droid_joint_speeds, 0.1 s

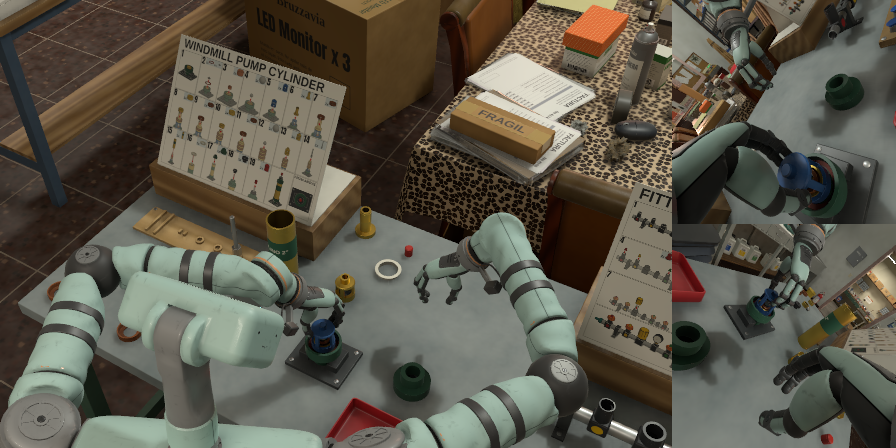R joints 68 78 -44 82 149 -94 -34, 547 -329 112, 0 0 -100, 17 99 0, 31, tips 13 18 105, 20 61 106, 5 61 106. L joints 102 31 -74 103 86 -73 68, 468 -117 99, 0 1 -100, -61 79 1, 38, tips 14 -15 104, 20 -66 105, 5 -65 105. Torso joints 166. Base. Camera -414 -245 1214, 72 8 -69, 10 -100 -1

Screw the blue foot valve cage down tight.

[-0.01, 0.01, 0.01, 0.02, 0.00, 0.01, 0.00, 0.61, 0.000, 0.000, 0.000, 0.000, 0.000, 0.000, 0.000, 0.000, 0.000, -0.28, 0.05, 0.29, -0.28, 0.72, 0.37, -2.04, 0.72, 0.000, 0.000, 0.000, 0.000, 0.000, 0.000, 0.000, 0.000, 0.000, 0.000, 0.000, 0.000, 0.00]
